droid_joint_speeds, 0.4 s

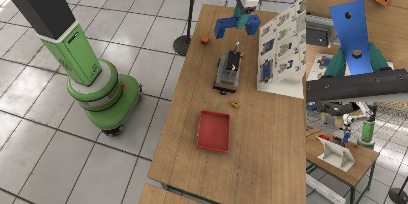R joints -72 69 82 83 -67 -95 -37, 795 238 1025, 0 1 -100, -47 88 0, 50. Torso joints 568. Base. Camera 796 -507 1561, -27 40 -87, 90 43 -8

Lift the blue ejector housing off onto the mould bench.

[-0.15, -0.32, -0.10, -0.35, 0.35, 0.14, -1.43, 0.58, 0.003, 0.000, 0.000, 0.000]
